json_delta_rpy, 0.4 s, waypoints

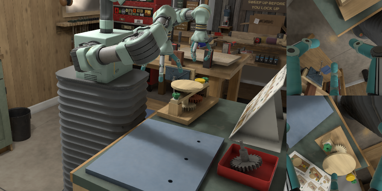R 343 -82 218, 0 1 -100, -32 95 1, 142, tips 0 -96 138, 83 47 138, -83 48 138. L 399 355 209, 0 0 -100, -20 -98 0, 70, tips 0 43 147, 37 -22 146, -37 -22 147. Base. Camera 732 -1208 565, -36 86 -35, 92 40 4

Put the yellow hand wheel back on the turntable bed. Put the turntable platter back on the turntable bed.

{"done": true}
